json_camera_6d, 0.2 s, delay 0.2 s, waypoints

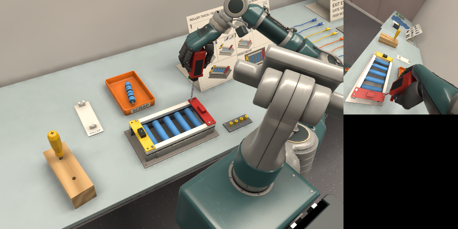R 83 -157 981, -3 68 73, -97 16 -18, 37, tips 14 24 124, 20 74 125, 3 76 125, -13 74 122, -27 74 110. Base. Camera 865, 6 -66 -75
{"arm": {"position": [0.083, -0.157, 0.981], "rotation": [0.236, 0.713, -0.660, -0.971, 0.156, -0.179], "gripper": 0.037, "thumb": [0.014, 0.024, 0.124], "index": [0.020, 0.074, 0.125], "middle": [0.003, 0.076, 0.125], "ring": [-0.013, 0.074, 0.122], "little": [-0.027, 0.074, 0.110]}, "base": [0.000, 0.000, 0.000]}

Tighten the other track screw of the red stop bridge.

{"arm": {"position": [0.083, -0.146, 0.992], "rotation": [0.237, 0.707, -0.667, -0.971, 0.154, -0.182], "gripper": 0.022, "thumb": [0.012, 0.051, 0.115], "index": [0.020, 0.061, 0.122], "middle": [0.004, 0.067, 0.123], "ring": [-0.013, 0.068, 0.121], "little": [-0.027, 0.074, 0.110]}, "base": [0.000, 0.000, 0.000]}
